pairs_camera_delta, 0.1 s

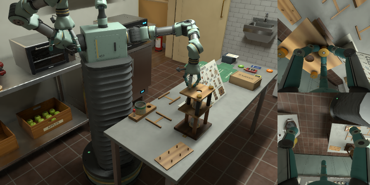R -353 -232 1175, 1 86 51, 92 -20 33, 142, tips 0 -82 147, 71 41 147, -71 41 147. L 320 -44 1450, 1 86 50, -65 -38 66, 27, tips 0 22 147, 19 -11 147, -18 -10 146. Base. Camera 1001, -1 -86 -51

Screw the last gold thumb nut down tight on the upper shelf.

R: position x=+0 y=+0 z=+0 | L: position x=-1 y=+1 z=+0 rotation rx=-0.1 ry=-21.3 rz=-12.6 grip=+6 thumb thumb_x=+0 thumb_y=+4 thumb_z=+0 index index_x=+3 index_y=-3 index_z=-1 middle middle_x=-4 middle_y=-1 middle_z=+0 | base forward=+0 left=+0 turn_left=+0.0
